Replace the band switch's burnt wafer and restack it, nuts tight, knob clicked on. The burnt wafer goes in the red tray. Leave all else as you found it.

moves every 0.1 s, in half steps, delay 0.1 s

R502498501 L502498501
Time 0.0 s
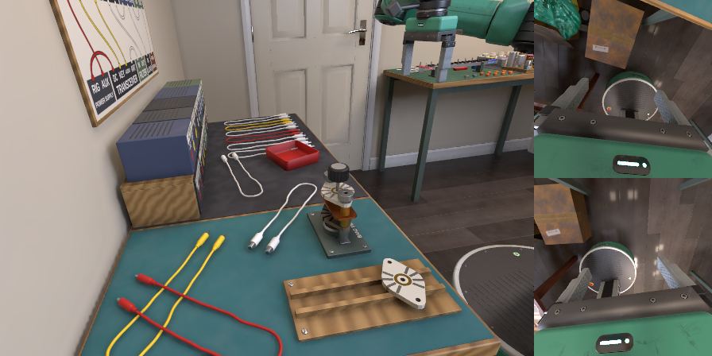C527 R591537446500600500471500596110e601496537 L601549342500600500470500596110e663506274

B502497501
B506489504
B512478509
B518467514
B524457518
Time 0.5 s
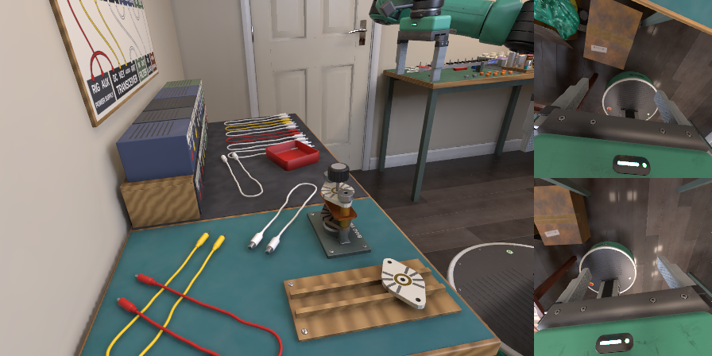C527 R586537448500600500470499595110e596496539 L598549344500600500469500595110e661506277

B529449521
B531446522
B533442523
B534442524
B532444523
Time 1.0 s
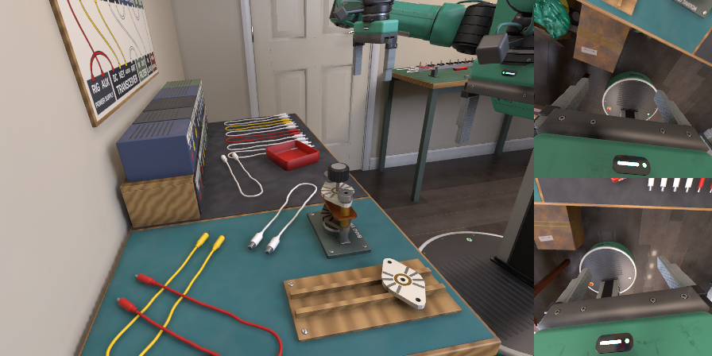C527 R561537460500600500462500593110e566496550 L581549357500600500462500592110e650506293

B530448521
B525456518
B521464515
B514474511
B508485506
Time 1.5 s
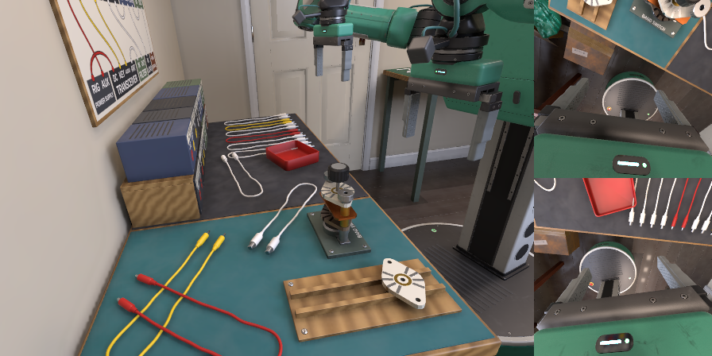C527 R539537468500600500456500590110e536496559 L565549367500600500455501589110e638506308

hold
hold
hold
R500500500
hold
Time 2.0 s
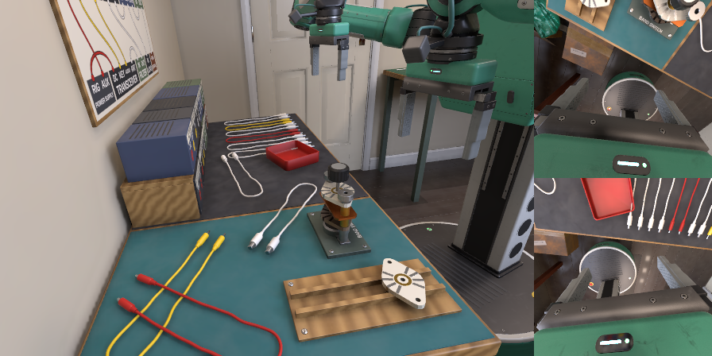C527 R537537468500600500456500590110e532496560 L565549367500600500455500589110e636506310

hold
hold
hold
L496478500500482500494
L481462499500460500482
L447464497500438500500
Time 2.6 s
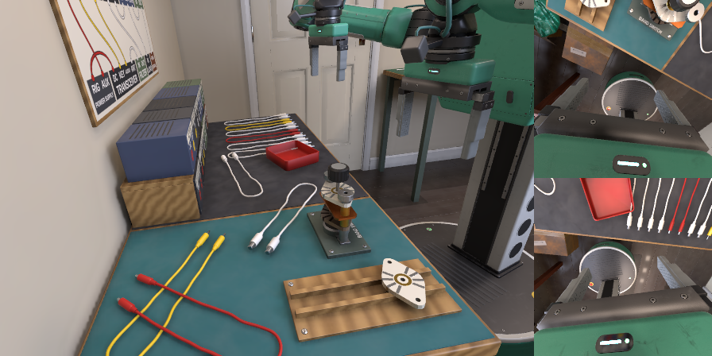C527 R537537468500600500456500590110e532496560 L564548367500600500451500587105e636505311

L414478494500422500488
L390490493500414500500e423484543
L386498493500414500488e421488549
L390506493499414502500e424494550
L399514492499416502494e431498551
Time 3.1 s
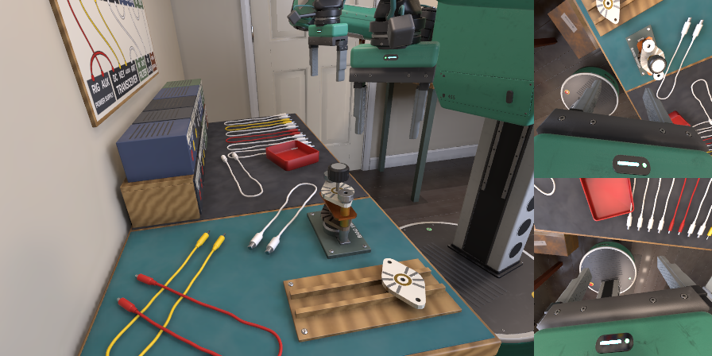C527 R537537468500600500456500590110e532496560 L542543366501600500407501538068e621501319

L431528495499428502500
L467538497499446502500
L492528499499472502500
L499510497499490502500
hold
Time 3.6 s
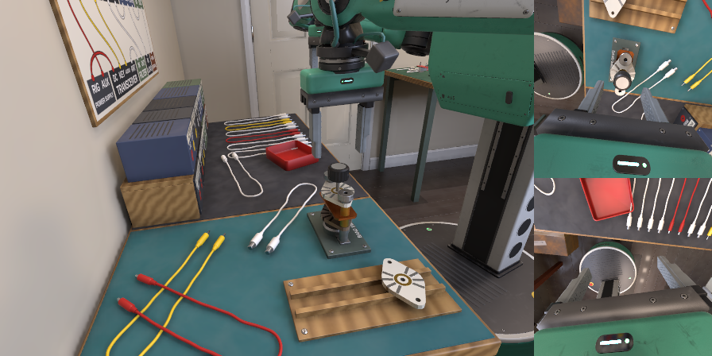C527 R537537468500600500456500590110e532496560 L526550365501600500401501483062e611502326

hold
hold
hold
L504498500
L506496500
L504496500
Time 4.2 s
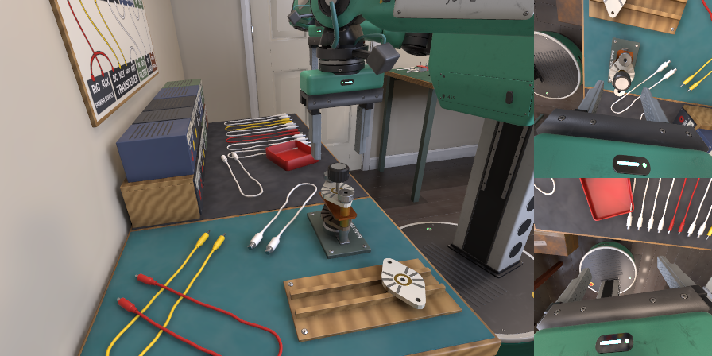C527 R537537468500600500456500590110e532496560 L526550365500600500401500483062e611502326

hold
hold
hold
L504520502498500499484
L504540502498498499500
L504550502
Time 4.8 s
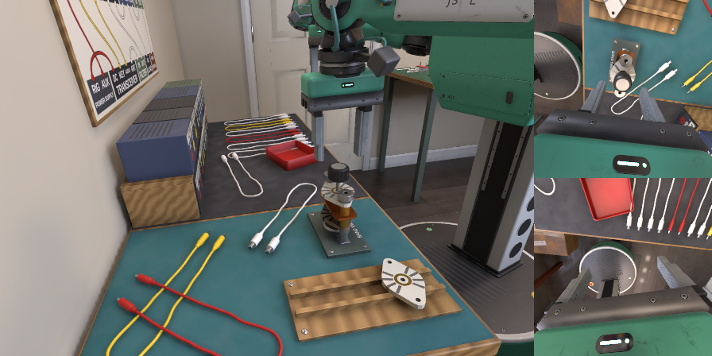C527 R537537468500600500456500590110e532496560 L527552365501600499401500483047e611503326

L503544499
L504526500
hold
hold
L502498501500500500477
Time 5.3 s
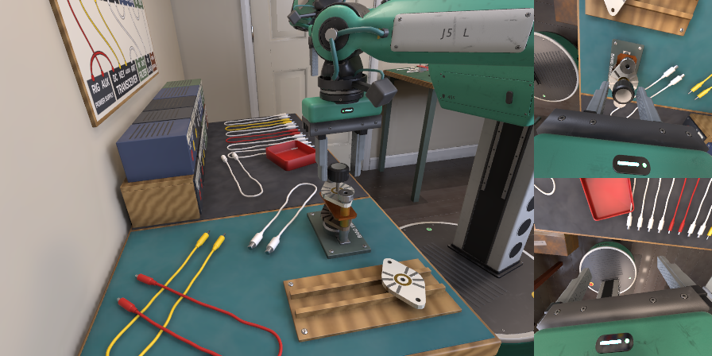C527 R537537468500600500456500590110e532496560 L527560365501600499402500482046e611507326

hold
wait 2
L503498499
L503490499
L503480499
L503468499
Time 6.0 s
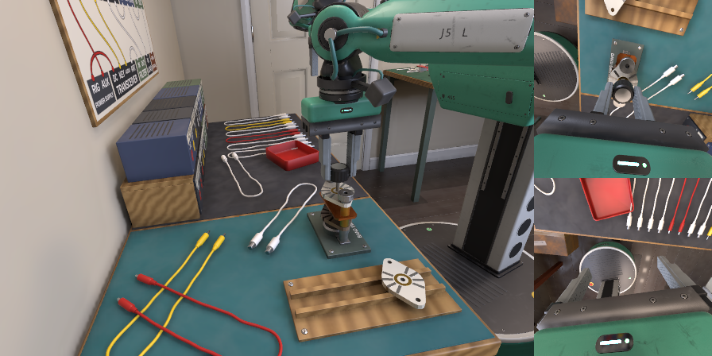C527 R537537468500600500456500590110e532496560 L527560365501600499402501482033e610507326

L503450499
L499434497e493464510
L489424491
L467426471
L447446451
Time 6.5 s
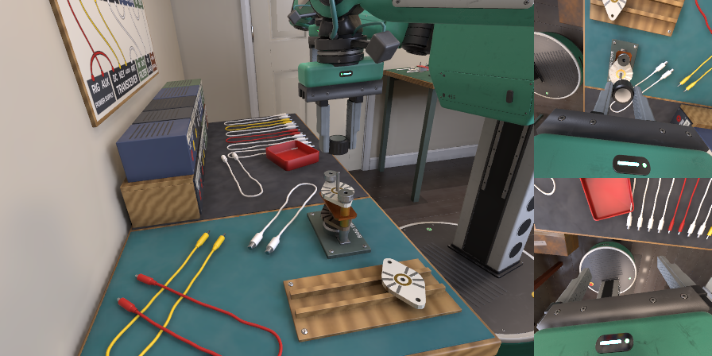C527 R537537468500600500456500590110e532496560 L525545363501600499402500482033e610501327

L433484437
L434518435
L453560452e467530527
L475588472e482540512
L493606486
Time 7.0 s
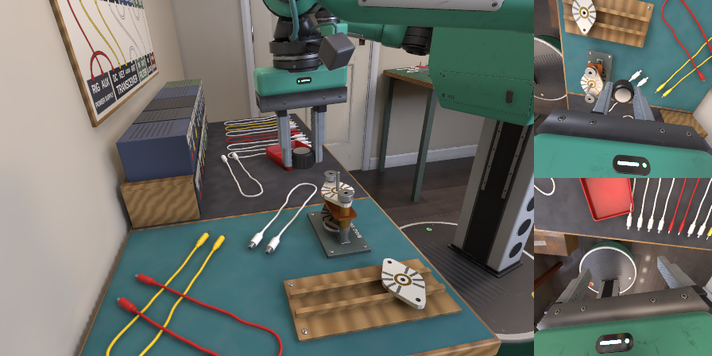C527 R537537468500600500456500590110e532496560 L510548350501600500402501482033e601501335

L500610494
L503610497
L503608499e496554500
L503602499e493548506
L503586499
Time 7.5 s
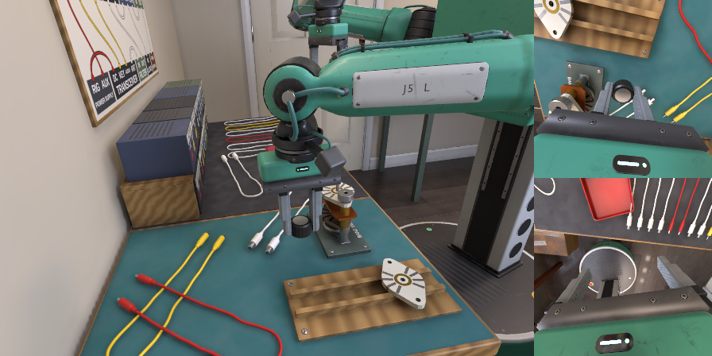C527 R537537468500600500456500590110e532496560 L509577348501600499402501482033e601515334

L504562500
L503532499
L502512501
hold
hold
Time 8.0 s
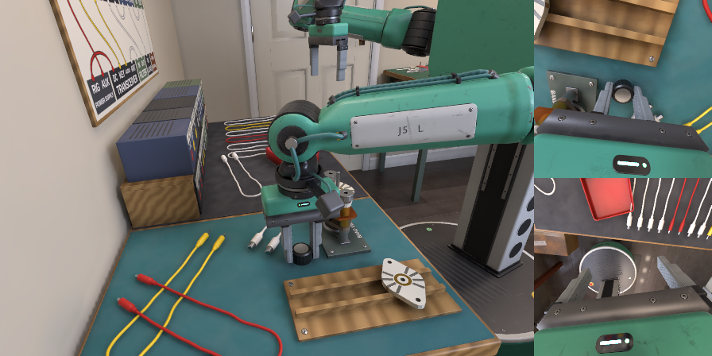C527 R537537468500600500456500590110e532496560 L509588348501600499402500482033e601522335

hold
L504502500500500500511
hold
hold
L502496501
L502484501
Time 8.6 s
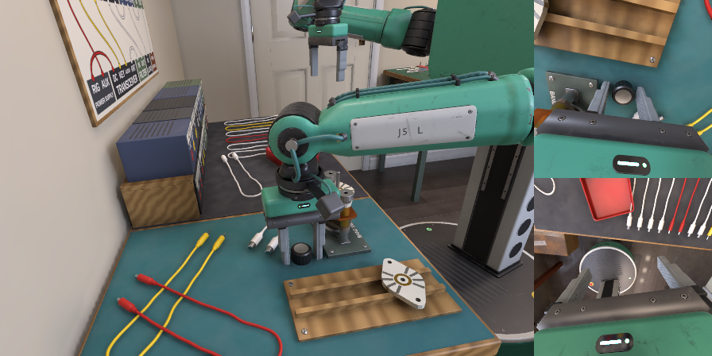C527 R537537468500600500456500590110e532497560 L509589348501600499402501482044e601522335

L502466501
L502438501
L502408501
L503392503500500500497e498444504
L504386506
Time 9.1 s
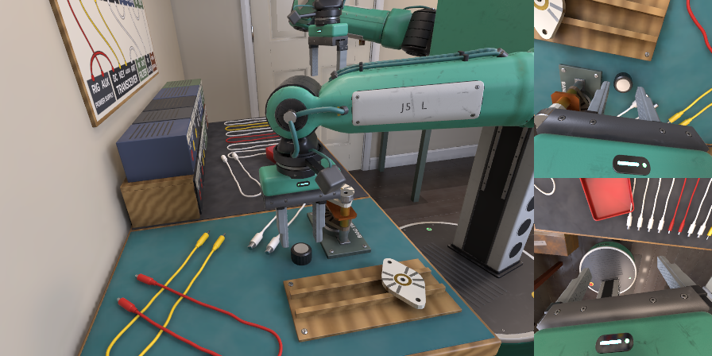C527 R537537468500600500456500590110e532497560 L509577348501600499402500482044e601517334

L514394523
L532412548
L547438570
L557470585e517482485
L557506585500500500497
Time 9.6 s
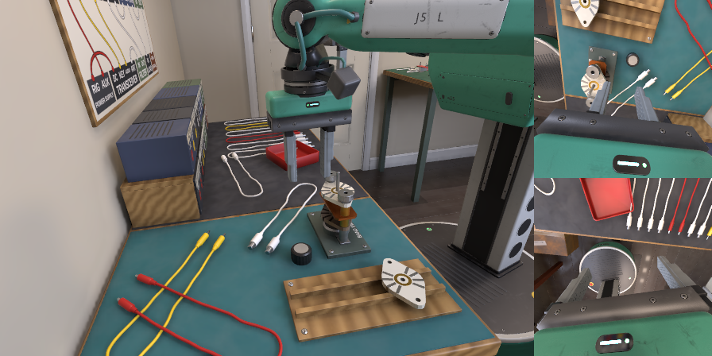C527 R537537468500600500456500590110e532497560 L515553357500600499402500482041e604505332

L552540578
L538560555
L520560526
L508542506
hold
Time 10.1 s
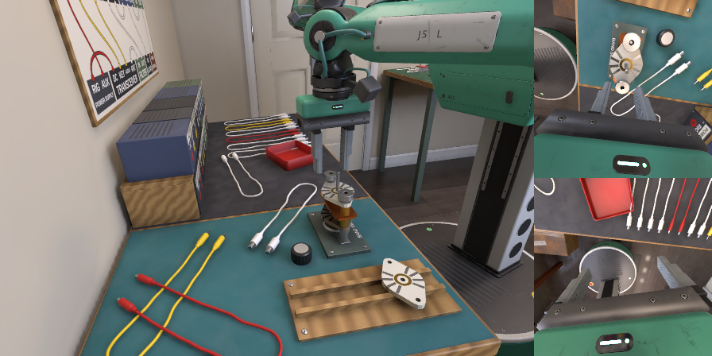C527 R537537468500600500456500590110e532496560 L525562374500600498402500482038e606508329

L502502501
hold
hold
hold
L503498499500500500492
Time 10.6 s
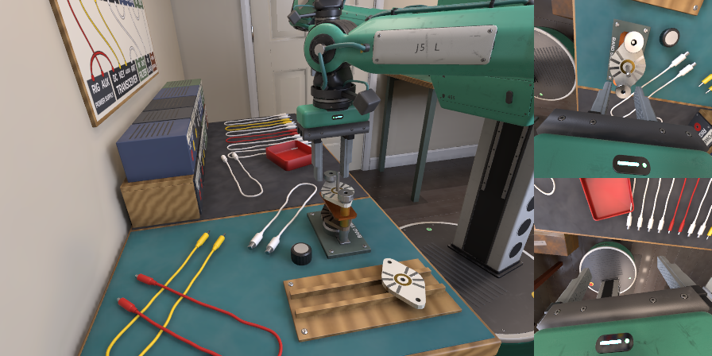C527 R537537468500600500456500590110e532496560 L525565374500600499402500482038e606510329

L503498499501508498500
L503498499501546498500e497502503
L502500501503586499500
L502500501502608501500e500502500
L503500499502612501500
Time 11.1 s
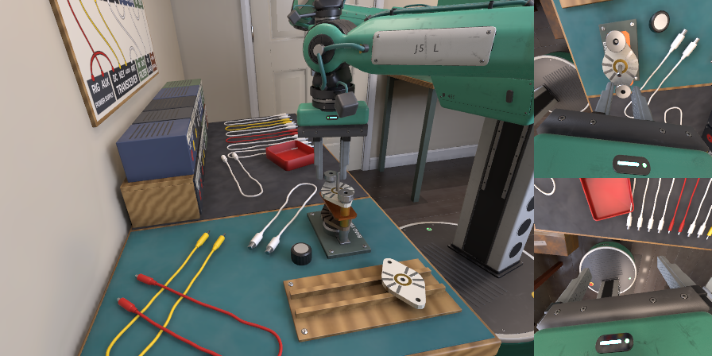C527 R537537468500600500456500590110e532496560 L525565374501600499403501523030e606510329

L501496498500612500500
L503498499500612500500e497504503
L502496501500612500500
L503496499501612498500
L502498501501614498500e493504506
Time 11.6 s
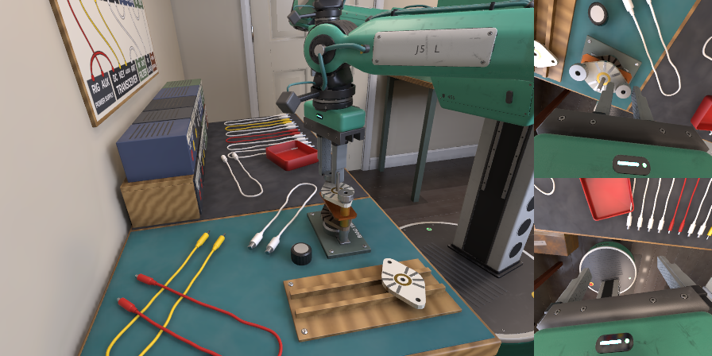C527 R537537468500600500456500590110e532496560 L525565374501600499468501595030e606510329

L502500501503610499500
L503498499502610501500
L503498499500612500500e497500503
L503498499500614500500
L502498501500614500500
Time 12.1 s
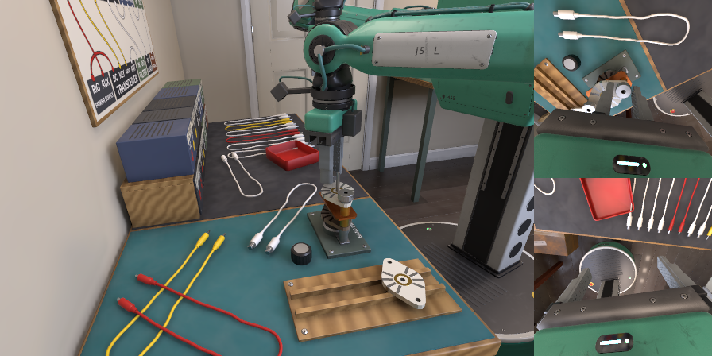C527 R537537468500600500456500590110e532496560 L525565374501600499562500578030e606511329

L503498499503612499500e500504500
L503498499503614499500
L503498499500612500500
L502500501500612500500e499504502
L502498501500612500500
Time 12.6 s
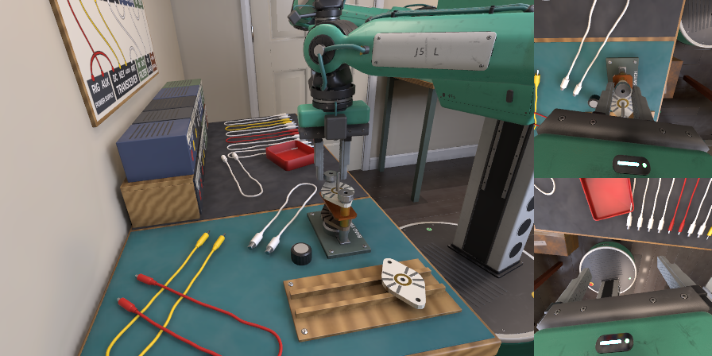C527 R537537468500600500456500590110e532496560 L525565374501600499599499489030e606512329

L502498501502612501500
L503498499503612499500e497500503
L503498499501612498500
L502498501500612500500
L502500501502612501500
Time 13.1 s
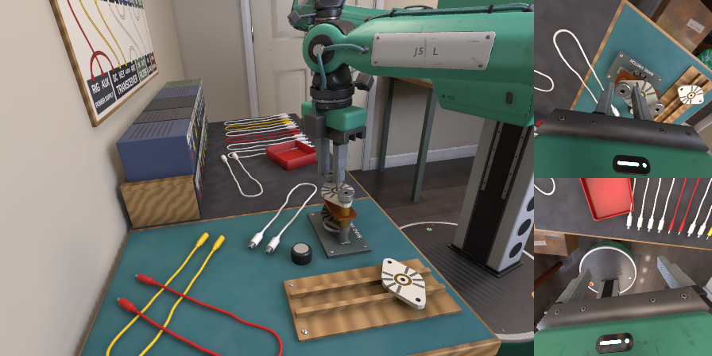C527 R537537468500600500456500590110e532496560 L525565374501600499544498410030e606512329

L503498499502614501500e500502500
L503498499500606500500
L503498499500566500500
L502500501500526500500
L503498499500504500500
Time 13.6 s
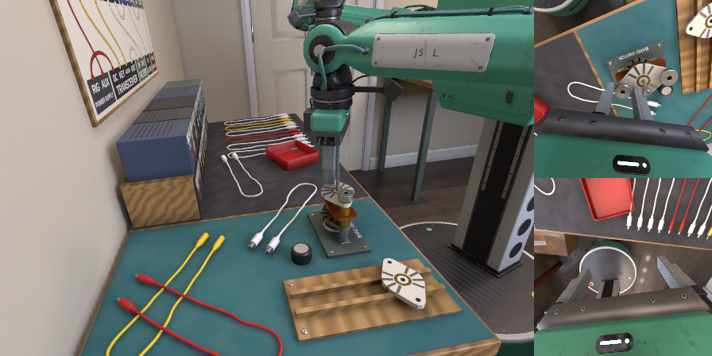C527 R537537468500600500456500590110e532496560 L525565374501600499466499406030e606513329

L503498499500500500484
hold
hold
hold
L503498499500492500500
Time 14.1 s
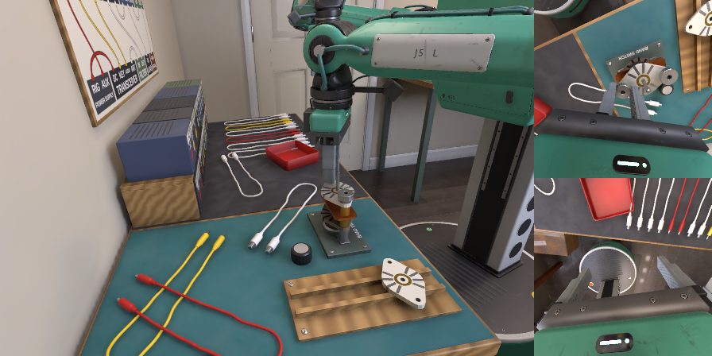C527 R537537468500600500456500590110e532496560 L525565374501600499465499406024e606513329

L503498499500452500500
L503498499499410502500e497494503
L503498499499388502500
L503498499497384501500
L503498499497382501500
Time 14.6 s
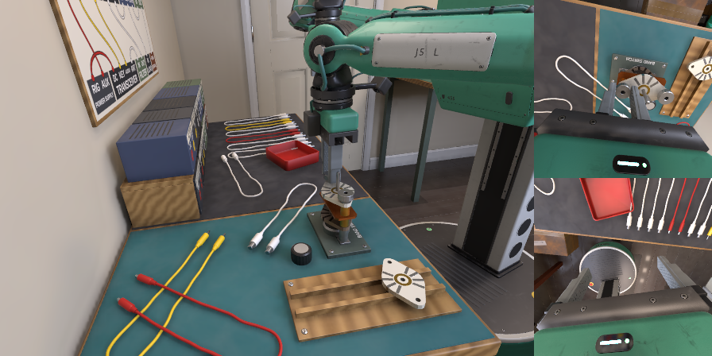C527 R537537468500600500456500590110e532497560 L525565374501600500526499403024e606512329

L503498499497382501500e497496503
L503498499498384499500
L503498499498384499500
L503498499498384499500e496494505
L503498499498384499500
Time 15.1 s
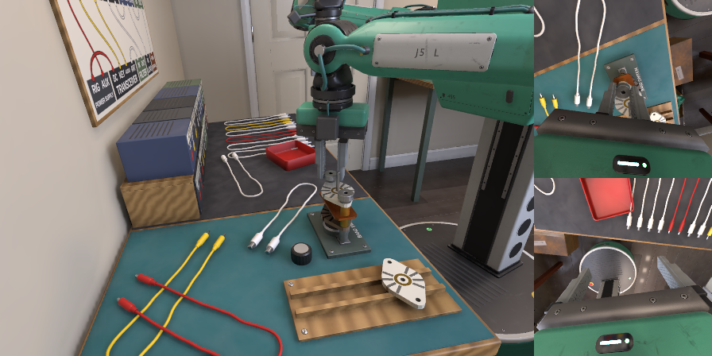C527 R537537468500600500456500590110e532496560 L525565374501600500597499475024e606513329

L503498499498384499500
L503498499498382499500
L503498499498384499500e493496506
L503498499498384499500
L503498499497384501500
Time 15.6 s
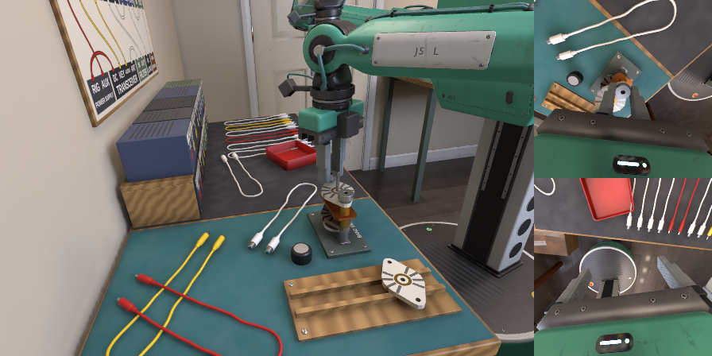C527 R537537468500600500456500590110e532496560 L525565374501600500570500571024e606512329

L503498499497384501500e497500503
L503498499497384501500
L503498499497384501500e499494502
L503498499497386501500
L503496499497384501500
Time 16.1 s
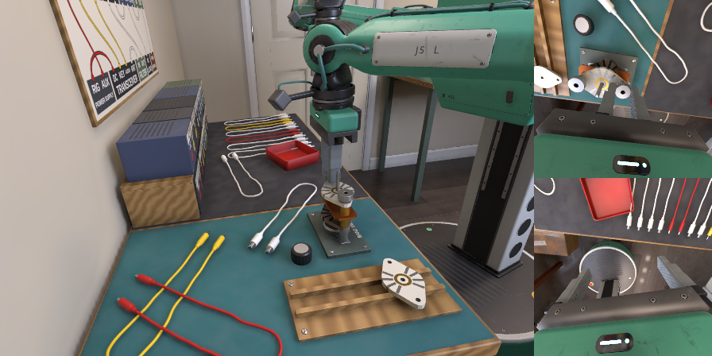C527 R537537468500600500456500590110e532496560 L525565374501600500475501597024e606511329

L503498499498382499500e499496502
L503498499498382499500
L503498499498384499500
L503498499498384499500e496494505
L503498499498382499500
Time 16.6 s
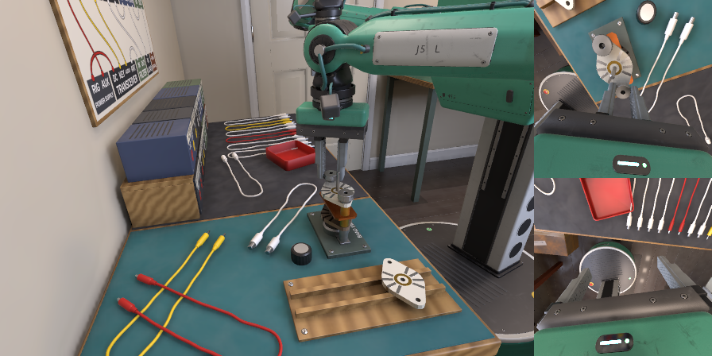C527 R537537468500600500456500590110e532496560 L525565374501600500404501527024e606510329

L503498499498384499500
L503498499498386499500
L503498499498392499500e496494505
L503498499498428499500
hold
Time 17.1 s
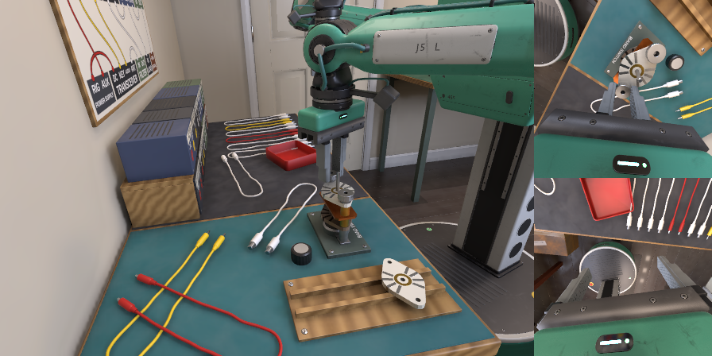C527 R537537468500600500456500590110e532496560 L525565374501600500425501434024e606509329

hold
hold
L503498499500546500510
L503498499500592500500
L503498499500614500500e494504504
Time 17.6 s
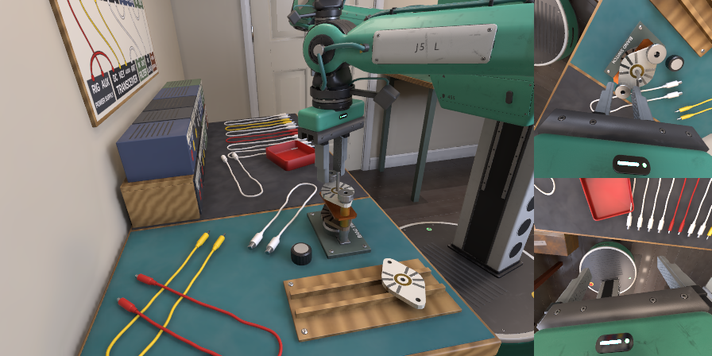C527 R537537468500600500456500590110e532496560 L525565374501600499415501447034e606509329

L502498501500616500500
L502498501503616499500
L502500501503614499500e497506503
L503498499500614500500
L503496499500616500500
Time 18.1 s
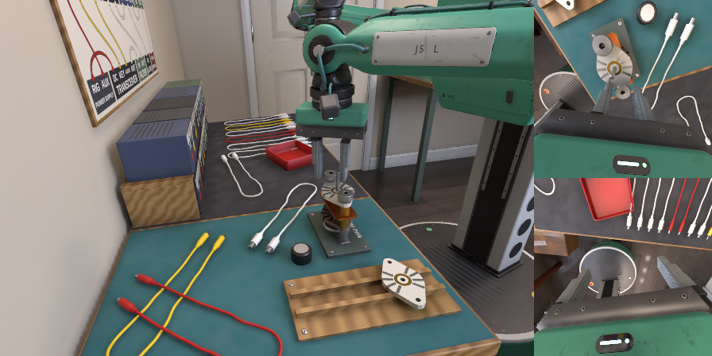C527 R537537468500600500456500590110e532496560 L525565374501600499411501546034e606510329

L504498500501616498500e497504503
L503498499501616498500
L502498501502614501500
L502500501502616501500e500504500
L503498499501616498500
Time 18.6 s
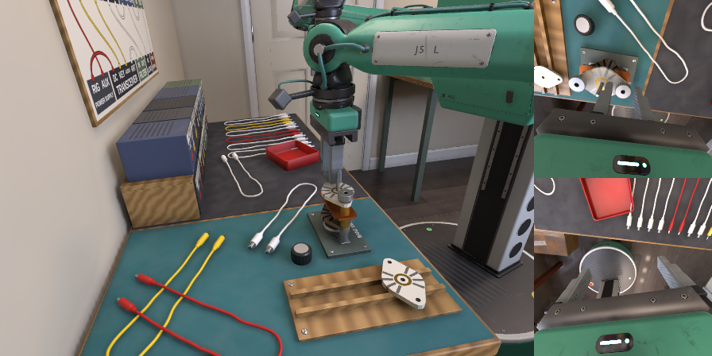C527 R537537468500600500456500590110e532496560 L525565374501600499494501600034e606511329

L503496499501616498500
L502498501500616500500e497504503
L503500499502616501500
L503498499502616501500
L503498499501616498500e499502502
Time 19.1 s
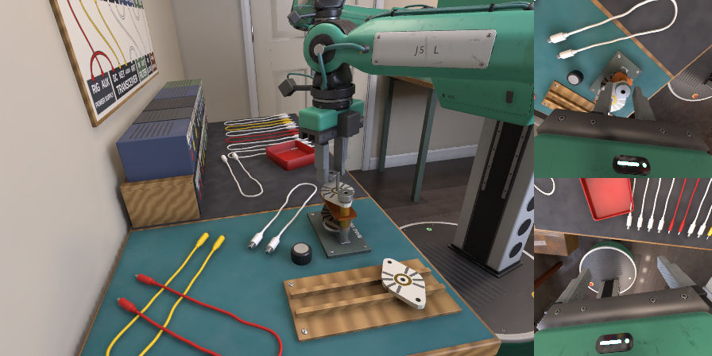C527 R537537468500600500456500590110e532496560 L525565374501600499583500555034e606511329

L502498501500616500500
L502498501500616500500
L502498501501616498500e499502502
L502498501501618498500
L502498501502616501500
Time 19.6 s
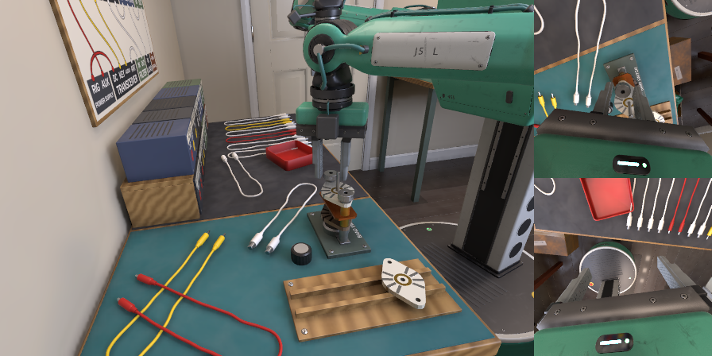C527 R537537468500600500456500590110e532496560 L525565374501600499590498456034e606512329

L503500499502614501500e500504500
L503498497500614500500
L503496499500618500500
L502498501503616499500e497502503
L502500501501600498480
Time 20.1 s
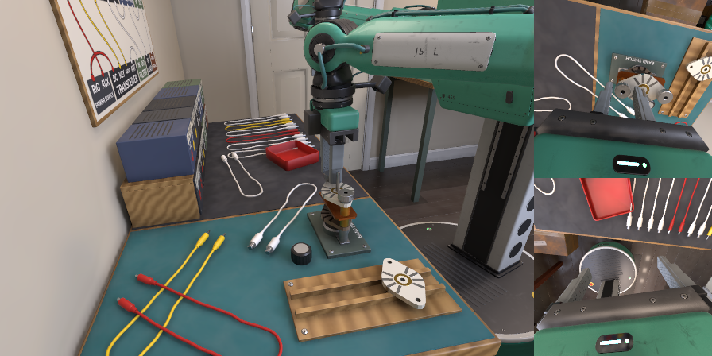C527 R537537468500600500456500590110e532496560 L525564374501600499507499400034e606513329

L503498499500524500500
L502498501499440502500
L503498499499392502500e497498503
L503498499499382502500
L503498499497384501500
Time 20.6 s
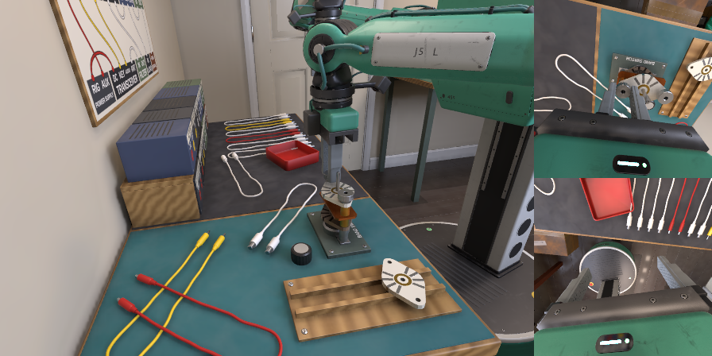C527 R537537468500600500456500590110e532496560 L525565374501600499528499404023e606513329

L503498499497382501500e497498503
L503498499497382501500
L503498499498382499500e499496502
L503498499498382499500
L503498499498384499500
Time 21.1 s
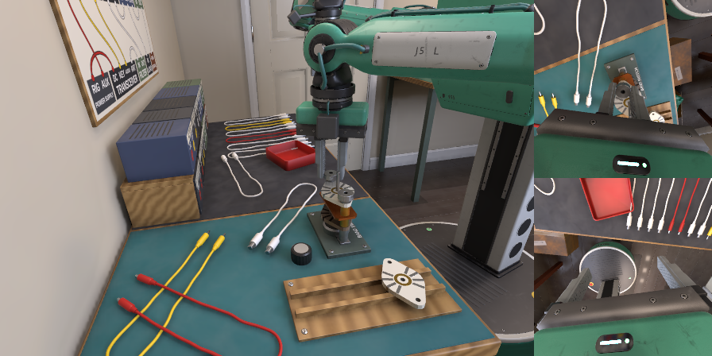C527 R537537468500600500456500590110e532496560 L525565374501600499597499476023e606512329

L503498499498384499500e496494505
L503498499497384501500
L503498499497382501500
L503498499497384501500
L503498499499384502500e494498504
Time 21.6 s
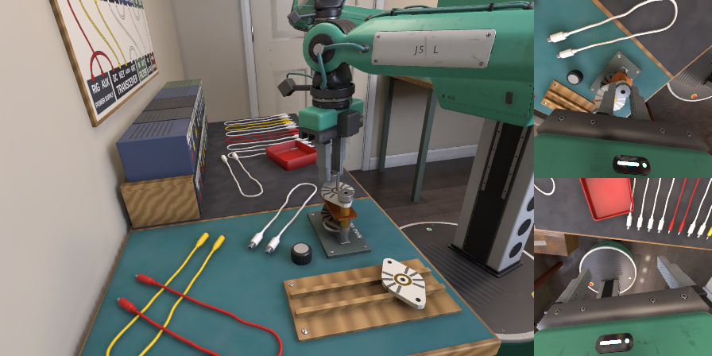C527 R537537468500600500456500590110e532496560 L525565374501600499569500572023e606511329

L503498499499384502500
L503498499497384501500e499494502
L503498499497384501500
L503498499497384501500
L503498499497382501500e497498503
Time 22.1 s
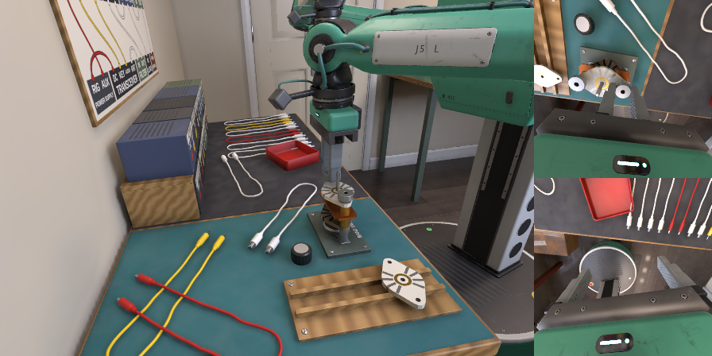C527 R537537468500600500456500590110e532496560 L525564374501600500473501596023e606511329

L503498499497384501500
L503498499497384501500e493492506
L503498499498384499500
L503498499498382499500
L503498499498384499500e496492505
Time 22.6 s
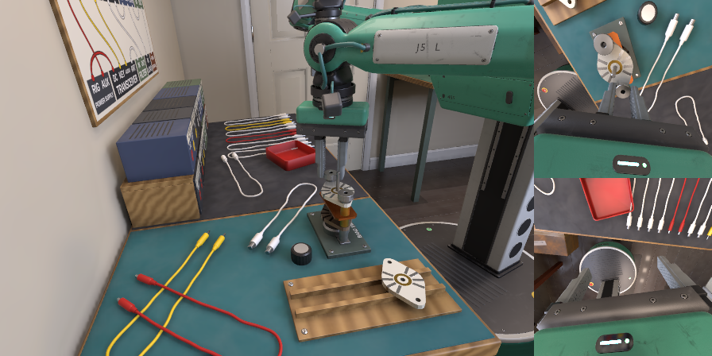C527 R537537468500600500456500590110e532496560 L525564374501600500403501525023e606510329

L503498499498384499500
L503498499498384499500
L503498499498392499500
L503498499498428499500
hold
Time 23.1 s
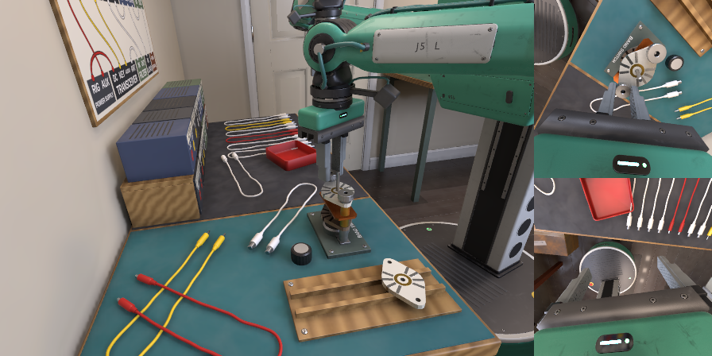C527 R537537468500600500456500590110e532496560 L525564374501600500426500433023e606509329

hold
hold
L503498499500546500510e499496502
L503498499500592500500
L503498499500614500500
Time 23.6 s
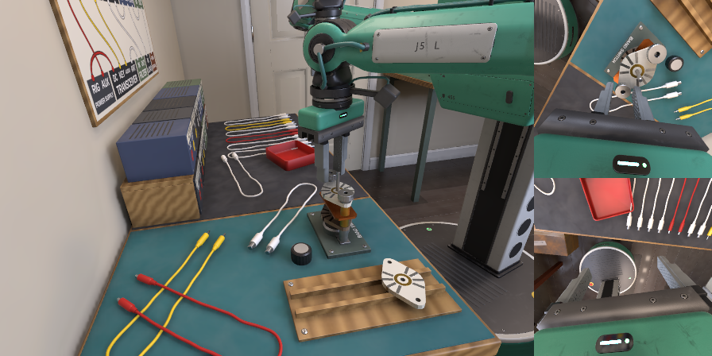C527 R537537468500600500456500590110e532496560 L525564374501600499416500446033e606509329

L502498501500616500500e497504503
L503498499501616498500
L503498499501618498500
L502500501503616499500e500508500
L502500501503616499500
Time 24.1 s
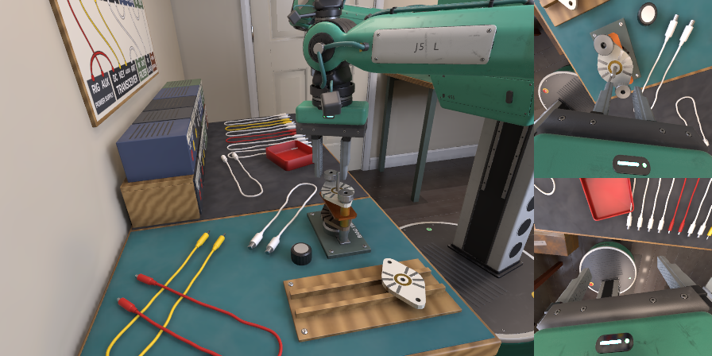C527 R537537468500600500456500590110e532496560 L525564374501600499411501545033e606510329

L503498499500616500500
L503498499500618500500e497504503
L503496499500616500500
L502498501501616498500
L502498501501618498500e499504502
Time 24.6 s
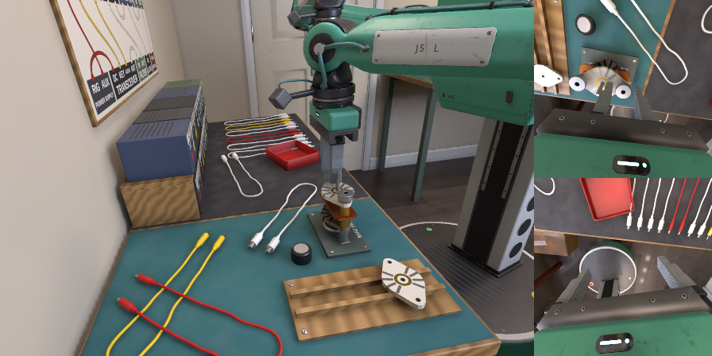C527 R537537468500600500456500590110e532496560 L525564374501600499493501600033e606511329

L502498501503616499500
L503498499502616501500e500502500
L503498499500616500500
L503498499500618500500
L502498501501616498500e499502502
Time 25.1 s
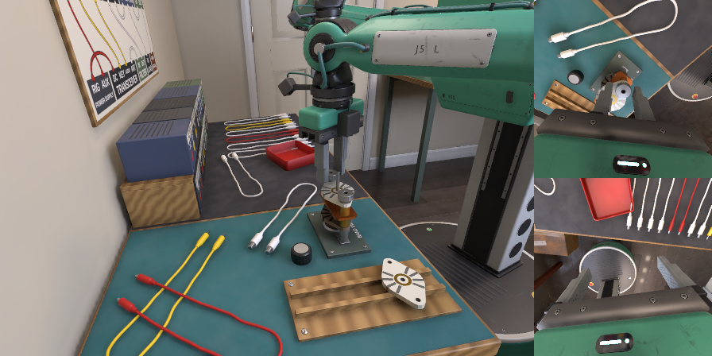C527 R537537468500600500456500590110e532496560 L525564374501600499583500556033e606511329

L503500499501616498500
L502498501502616501500
L504500502502616501500e500504500
L503498499500616500500
L503498499500618500500
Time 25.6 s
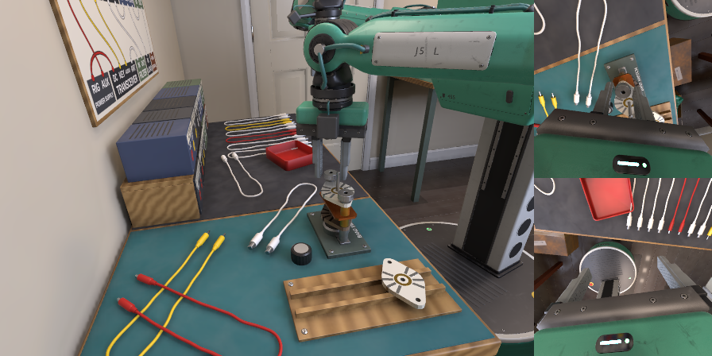C527 R537537468500600500456500590110e532496560 L525565374501600499590499457033e606512329

L502498501501618498500e499502502
L503498499501616498500
L503496499503616499500
L503498499503614499500e497504503
L503498499502600501481
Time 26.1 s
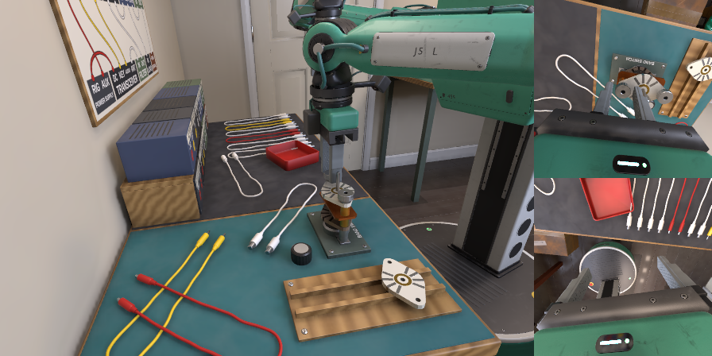C527 R537537468500600500456500590110e532496560 L525564374501600499508499400033e606513329

L502498501499524502500
L503498499499440502500e500498500
L503498499499394502500
L503498499497384501500
L503498499498382499500e499500502
